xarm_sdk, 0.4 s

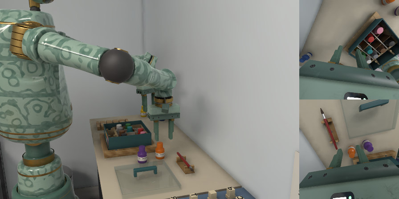R 476 -240 909, 0 0 -100, -100 0 0, 43. L 492 24 948, 1 -1 -100, -90 -44 0, 42. Base. Camera 180 -1192 1299, 24 94 -24, 97 -25 -2
right.set_servo_cartesian([476.4, -239.7, 909.3, 179.8, 0.0, -89.8])
right.set_gripper_position(328)
left.set_servo_cartesian([492.0, 24.2, 948.4, -179.8, -0.8, -64.1])
left.set_gripper_position(321)
base.move(0.0, 0.0, 0.0)

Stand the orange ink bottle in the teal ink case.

right.set_servo_cartesian([476.5, -190.3, 909.1, 179.9, 0.1, -89.8])
left.set_servo_cartesian([545.2, 125.2, 948.1, -179.5, -1.4, -36.0])
base.move(-0.1, 0.0, 0.0)
